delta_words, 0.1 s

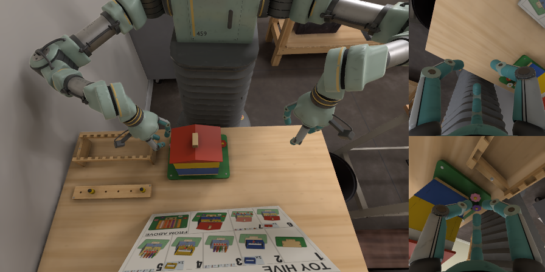R -165 605 305, 28 96 5, -15 -1 99, 23, tips 0 -19 146, 17 10 146, -18 10 146. L 258 516 281, 1 100 0, -46 0 -89, 57, tips 0 37 147, 31 -18 146, -32 -18 147. Base. Camera 705, -3 89 46, 100 3 0

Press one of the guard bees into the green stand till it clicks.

R left 8 near 18 ccw 13 tipleft 1 close 1t500499500i500500500m501500500 L right 0 tipaway 0 close 1t500500500i501500500m500500500 B500500500
